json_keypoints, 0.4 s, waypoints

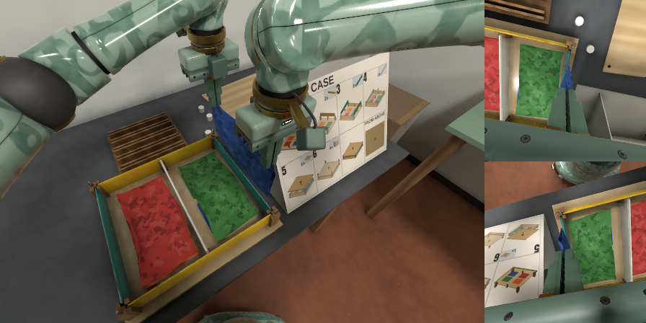R 397 -49 222, -1 0 -100, -53 85 0, 2. L 578 65 221, -1 0 -100, 53 -85 -1, 2. Base. Head 0 52. Camera 161 0 518, 62 0 -79, 0 -100 0
{"right": {"points": [397.9, -48.5, 342.3, 402.9, -58.1, 222.3, 391.2, -39.2, 222.3]}, "left": {"points": [578.8, 64.3, 340.9, 583.5, 55.1, 220.8, 571.8, 74.0, 221.0]}, "base": [0.0, 0.0, 0.000], "head": [-0.001, 0.906]}

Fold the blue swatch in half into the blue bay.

{"right": {"points": [397.9, -48.5, 342.3, 402.6, -57.6, 222.3, 391.5, -39.6, 222.3]}, "left": {"points": [578.8, 64.4, 340.9, 582.9, 56.1, 220.8, 572.4, 73.1, 221.0]}, "base": [0.0, -0.2, 0.000]}
